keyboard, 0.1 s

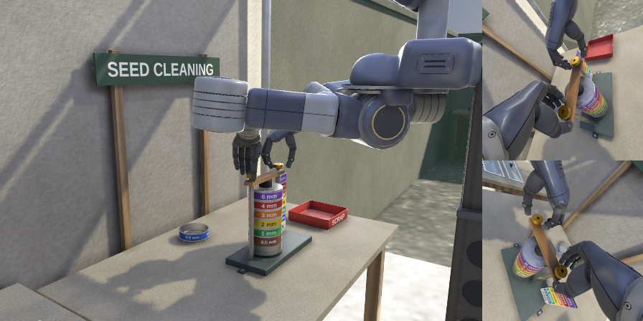R 118 281 1235, 1 100 0, -100 1 -4, 38, tips 15 20 124, 21 73 125, 4 73 125, -13 74 122, -28 76 109. L 32 281 1114, 0 100 0, 4 0 -100, 39, tips 15 -20 124, 21 -74 126, 4 -74 125, -13 -74 122, -28 -76 110. Base. Camera 561, 0 21 98, 100 0 0

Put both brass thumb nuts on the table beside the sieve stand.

R> a1 e9 L> e9 x1
